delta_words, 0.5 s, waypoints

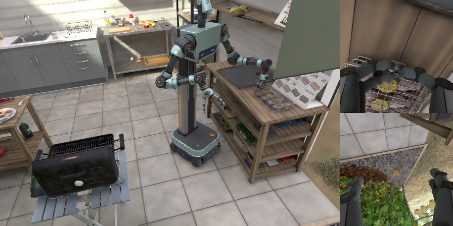R 268 909 1312, 40 82 -41, 92 -32 24, 126, tips 0 -75 146, 12 74 147, -12 74 147. L 788 1026 1759, 0 100 0, 86 0 51, 13, tips 0 17 129, 12 -17 131, -12 -9 130. Base. Camera 1870, -3 58 81, 100 6 0

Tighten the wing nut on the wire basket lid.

R right 0 tipaway 0t500500500i500500500m500500500 L right 20 up 50 away 30 tipaway 0 open 20t500508501i500492499m500486501 B500500500
